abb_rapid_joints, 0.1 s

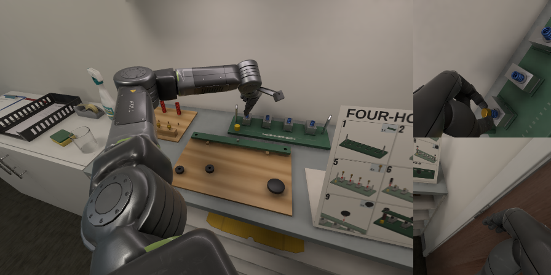R joints 117 82 -62 120 -85 103 -142, 348 -363 312, 0 0 -100, 100 0 0, 96, tips 15 -12 123, 21 106 124, 4 106 125, -13 107 122, -28 104 102. L joints 114 80 -112 97 55 -69 48, 481 559 80, -10 23 -97, -88 -47 -2, 5, tips 16 -32 124, 16 -60 126, 7 -45 63, -10 -43 56, -22 -42 51. Torso joints 247. Base. Head 62 39. Camera 72 76 493, 31 69 -66, 88 -47 -7
T_ROB_R: MoveAbsJ [116.7,81.9,-61.8,120.1,-85.0,102.6,-141.7], vmax, fine, tool0;
T_ROB_R: g_MoveTo 96.0;
T_ROB_R: Set_thumb [15.0,-12.0,123.1];
T_ROB_R: Set_index [21.1,105.6,124.2];
T_ROB_R: Set_middle [3.9,106.2,125.3];
T_ROB_R: Set_ring [-12.5,106.7,121.6];
T_ROB_R: Set_little [-28.2,104.4,102.2];
T_ROB_L: MoveAbsJ [113.7,80.4,-112.3,97.4,54.7,-69.1,48.0], vmax, fine, tool0;
T_ROB_L: g_MoveTo 5.0;
T_ROB_L: Set_thumb [15.7,-32.5,124.2];
T_ROB_L: Set_index [15.7,-59.7,125.8];
T_ROB_L: Set_middle [6.6,-45.1,62.7];
T_ROB_L: Set_ring [-9.7,-42.9,55.7];
T_ROB_L: Set_little [-21.7,-41.6,51.2];
Set_torso [246.6];
Set_base [0.0,0.0,0.0];
Set_head [62.2,39.2];

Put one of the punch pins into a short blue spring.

T_ROB_L: g_MoveTo 7.0;
T_ROB_L: Set_thumb [15.7,-30.5,124.2];
T_ROB_L: Set_index [15.7,-61.7,125.8];
T_ROB_L: Set_middle [6.6,-45.1,62.6];
T_ROB_L: Set_ring [-9.9,-42.3,55.9];
T_ROB_L: Set_little [-21.3,-41.6,51.2];
Set_base [-0.1,0.1,0.0];
Set_head [62.0,39.1];
